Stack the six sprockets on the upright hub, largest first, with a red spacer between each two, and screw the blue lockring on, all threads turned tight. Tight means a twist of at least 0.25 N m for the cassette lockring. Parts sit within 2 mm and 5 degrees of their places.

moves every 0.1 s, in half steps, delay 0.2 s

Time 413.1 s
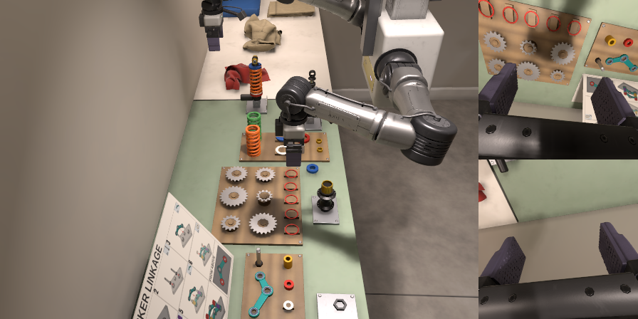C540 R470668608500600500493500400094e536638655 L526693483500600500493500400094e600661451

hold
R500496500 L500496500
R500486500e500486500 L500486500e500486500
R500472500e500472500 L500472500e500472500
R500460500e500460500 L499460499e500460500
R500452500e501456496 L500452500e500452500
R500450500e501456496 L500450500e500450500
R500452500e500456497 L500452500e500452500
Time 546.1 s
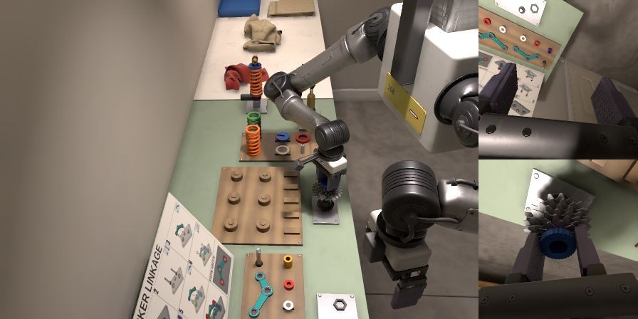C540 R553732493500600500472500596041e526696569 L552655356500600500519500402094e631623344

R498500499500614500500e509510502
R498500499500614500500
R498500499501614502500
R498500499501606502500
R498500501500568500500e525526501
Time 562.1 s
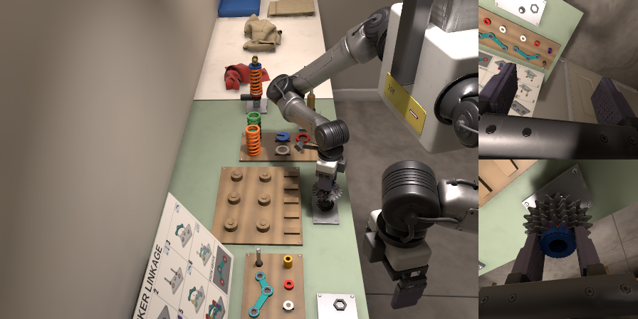C540 R553733493500600500554500584041e528699570 L552655356500600500519500402094e631623344

R501500498498536501500
hold
R499500498500506500500
hold
hold
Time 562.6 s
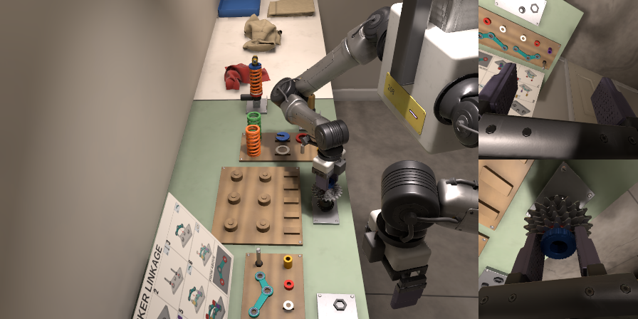C540 R553733493500600500570500572041e531702570 L552655356500600500519500402094e631623344

R499500498500504500513
hold
hold
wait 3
R502498499
R502484499
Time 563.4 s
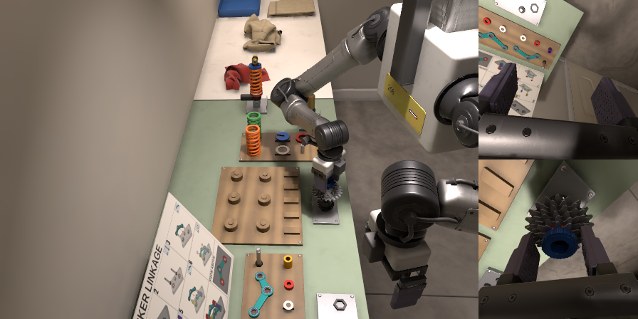C540 R553732493500600500571500571054e531702570 L552655356500600500519500402094e631623344

R500464500
R500440500e473474485
R500426500e452450478
R500430500e446438478
R498444501e453442482
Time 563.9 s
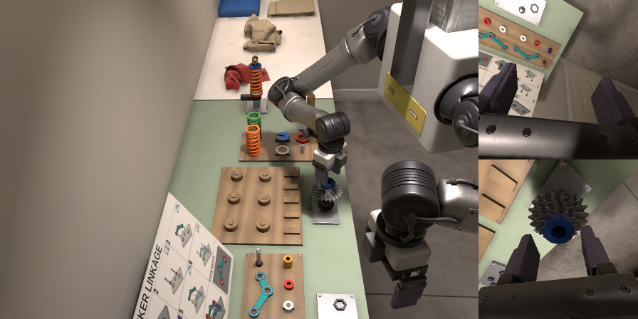C540 R553719493499600500571500571054e526697567 L552655356500600500519500402094e631623344

R500458500e467454487
R500470500e476466490
Re488480495
R500496500
hold
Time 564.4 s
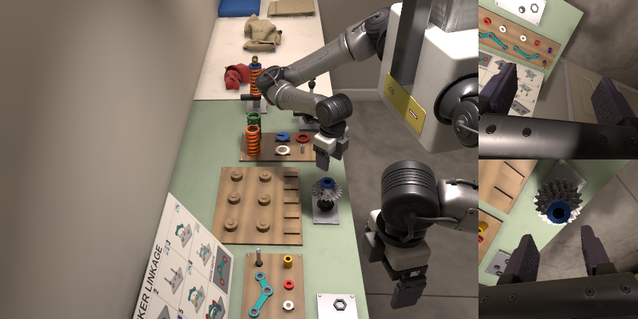C540 R553711493500600500571500571054e518686563 L552655356500600500519500402094e631623344

hold
hold
hold
hold
hold
